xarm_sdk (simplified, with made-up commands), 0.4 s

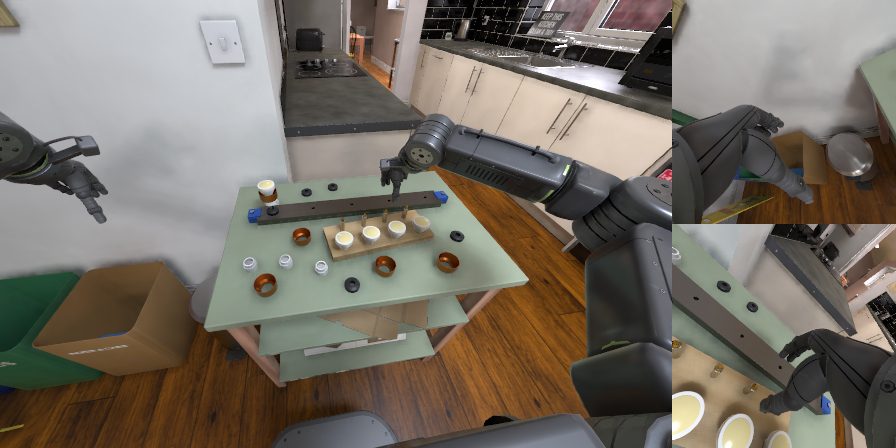R 596 -229 139, 0 0 -100, 100 0 0, 60, tips 13 2 105, 20 73 106, 5 77 105, -8 34 56, -18 32 51. L 527 380 222, 0 0 -100, -88 -48 0, 81, tips 13 10 103, 18 -89 104, 3 -90 105, -11 -90 102, -24 -88 86. Base. Head -9 44. Camera 134 -12 493, 70 -11 -70, -15 -99 0
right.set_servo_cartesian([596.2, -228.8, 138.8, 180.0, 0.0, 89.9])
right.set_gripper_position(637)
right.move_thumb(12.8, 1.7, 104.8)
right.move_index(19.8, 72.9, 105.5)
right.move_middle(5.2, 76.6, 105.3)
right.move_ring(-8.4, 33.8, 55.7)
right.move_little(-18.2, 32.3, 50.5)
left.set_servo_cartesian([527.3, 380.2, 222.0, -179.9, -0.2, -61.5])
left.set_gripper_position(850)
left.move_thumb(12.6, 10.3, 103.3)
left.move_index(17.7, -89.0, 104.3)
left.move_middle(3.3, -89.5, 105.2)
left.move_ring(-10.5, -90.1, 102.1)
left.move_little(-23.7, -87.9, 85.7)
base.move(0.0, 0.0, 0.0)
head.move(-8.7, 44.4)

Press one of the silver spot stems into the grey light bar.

right.set_servo_cartesian([595.6, -229.3, 92.0, 180.0, 0.0, 90.3])
right.set_gripper_position(308)
right.move_thumb(12.8, 19.1, 104.7)
right.move_index(19.8, 59.6, 105.6)
right.move_middle(5.2, 60.8, 105.3)
right.move_ring(-8.4, 34.0, 55.8)
right.move_little(-18.1, 32.2, 50.5)
left.set_servo_cartesian([527.3, 380.1, 221.6, -179.9, -0.1, -61.5])
base.move(0.0, -0.1, 0.0)
head.move(-8.8, 44.5)
